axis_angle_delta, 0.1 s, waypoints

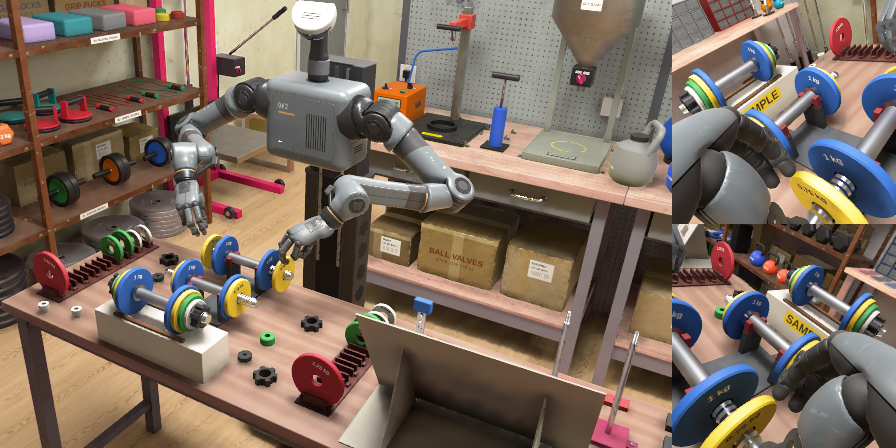R 437 -130 149, -5 33 -94, 87 47 11, 37, tips 17 20 123, 26 73 125, 6 74 125, -13 40 67. L 428 174 150, -5 -32 -94, -89 45 -11, 37, tips 17 -20 124, 26 -73 125, 6 -74 125, -13 -40 66. Base. Camera 1702 997 972, -79 -44 -43, -50 86 5

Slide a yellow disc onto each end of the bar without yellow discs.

right position: -0.1 -0.2 -1.4; rotation: 0.05 0.31 -0.95 17.4; gripper: 3.7; thumb: 0.0 0.0 0.0; index: 0.0 0.0 0.0; middle: 0.0 0.1 0.0; ring: 0.0 0.0 0.0
left position: 0.0 0.2 -1.4; rotation: -0.09 0.28 0.95 17.1; gripper: 3.8; thumb: 0.0 0.0 0.0; index: 0.0 0.0 0.0; middle: 0.0 0.0 0.0; ring: 0.0 0.0 0.0
base: 0.0 0.0 0.0
